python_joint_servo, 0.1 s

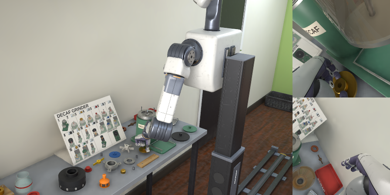R joints 5 53 2 126 62 -79 0, 451 -300 396, 0 0 -100, 87 50 0, 96, tips 15 -12 123, 21 106 124, 4 106 125, -13 107 122, -28 104 102. L joints -2 25 -48 88 -6 -35 34, 366 94 12, 0 0 -100, -91 42 0, 15, tips 18 -26 106, 17 -67 108, 6 -44 65, -10 -41 58, -21 -40 53. Torso joints 921. Base. Camera -642 1353 961, 58 -73 -36, -77 -63 3
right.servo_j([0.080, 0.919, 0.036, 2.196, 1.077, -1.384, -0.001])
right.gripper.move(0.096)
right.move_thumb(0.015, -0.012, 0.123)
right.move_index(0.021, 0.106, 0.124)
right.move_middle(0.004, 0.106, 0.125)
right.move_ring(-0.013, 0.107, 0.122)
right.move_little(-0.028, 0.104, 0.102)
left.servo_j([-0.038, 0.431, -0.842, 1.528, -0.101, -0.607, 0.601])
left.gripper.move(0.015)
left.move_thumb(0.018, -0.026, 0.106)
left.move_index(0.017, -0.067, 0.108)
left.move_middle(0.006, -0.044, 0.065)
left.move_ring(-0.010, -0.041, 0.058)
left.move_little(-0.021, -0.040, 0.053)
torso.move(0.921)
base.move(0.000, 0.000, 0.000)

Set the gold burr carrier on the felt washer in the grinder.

right.servo_j([0.079, 0.919, 0.037, 2.196, 1.077, -1.383, -0.002])
left.servo_j([-0.044, 0.492, -0.840, 1.711, -0.052, -0.735, 0.577])
left.gripper.move(0.000)
left.move_thumb(0.018, -0.032, 0.103)
left.move_index(0.018, -0.058, 0.104)
left.move_middle(0.006, -0.044, 0.063)
left.move_ring(-0.010, -0.041, 0.057)
left.move_little(-0.021, -0.041, 0.051)
